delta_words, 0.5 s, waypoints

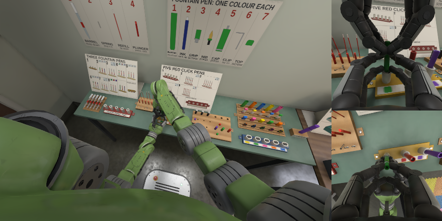R -31 735 425, 0 100 0, 94 0 -34, 5, tips 18 -10 146, 18 12 146, -18 5 144, -18 -7 144. L -27 780 435, 36 2 93, 93 0 -36, 10, tips 18 13 146, 18 -13 146, -18 -13 146, -18 12 146. Base. Camera 835, 0 85 52, 100 0 0

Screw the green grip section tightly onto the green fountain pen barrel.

R left 12 down 1 away 15 cw 65 close 5t500509496i500487495m500491496r500508497 L right 0 close 10t500497499i500507497m500507497r500492497 B500500500
